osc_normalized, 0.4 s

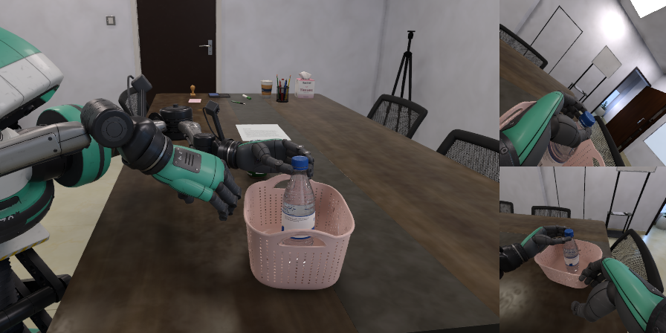R 588 144 179, -28 48 -83, 85 53 2, 41, tips 15 19 124, 21 75 125, 4 75 125, -12 76 122, -28 78 109. L 662 314 203, 88 -47 -9, -48 -87 -15, 27, tips 15 -33 125, 22 -77 128, 3 -74 128, -13 -82 121, -28 -85 109. Camera 969 -314 444, -51 79 -33, 84 55 2

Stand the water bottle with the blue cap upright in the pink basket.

[0.000, 0.000, 0.000, 0.000, 0.000, 0.000, 0.14, 0.000, 0.000, 0.000, 0.000, 0.000, 0.000, 0.000, 0.000, 0.000, 0.000, 0.000, 0.000, 0.000, 0.000, 0.000, -0.005, 0.042, 0.014, 0.000, 0.000, 0.000, -0.18, 0.001, 0.126, 0.000, -0.006, -0.035, -0.020, 0.006, -0.067, -0.013, 0.000, -0.099, 0.001, -0.001, -0.087, -0.027]
